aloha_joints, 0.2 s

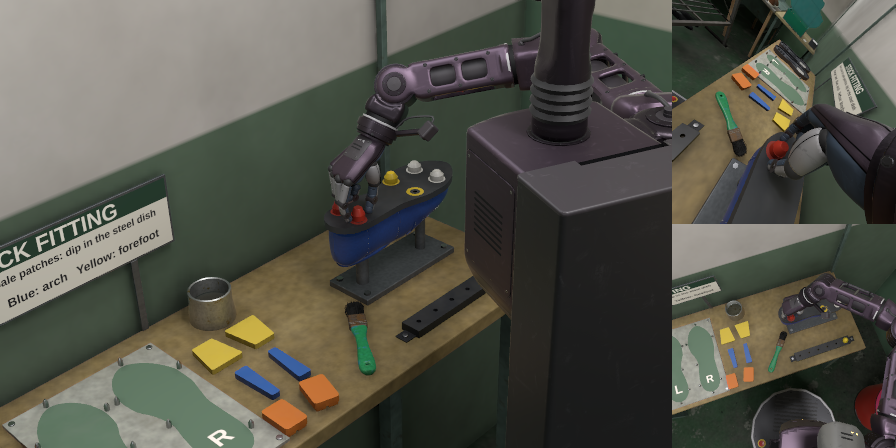R joints 91 17 -102 81 124 -55 -57, 471 80 162, 0 0 -100, -31 95 0, 16, tips 12 19 105, 13 60 105, 5 36 62, -8 34 55, -18 33 50. Torso joints 700. Base. Camera -838 569 959, 82 -28 -50, -35 -93 -5
[1.589, 0.292, -1.777, 1.415, 2.158, -0.956, -0.995, 0.20, 0.012, 0.019, 0.105, 0.013, 0.060, 0.105, 0.005, 0.036, 0.062, -0.008, 0.034, 0.055, -0.018, 0.033, 0.050, 0.700, 0.000, 0.000, 0.000]

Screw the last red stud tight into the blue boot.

[1.531, 0.186, -1.692, 1.198, 2.217, -1.257, -1.371, 0.19, 0.013, 0.019, 0.105, 0.013, 0.059, 0.105, 0.005, 0.036, 0.062, -0.009, 0.034, 0.055, -0.018, 0.033, 0.050, 0.700, 0.000, 0.000, 0.000]
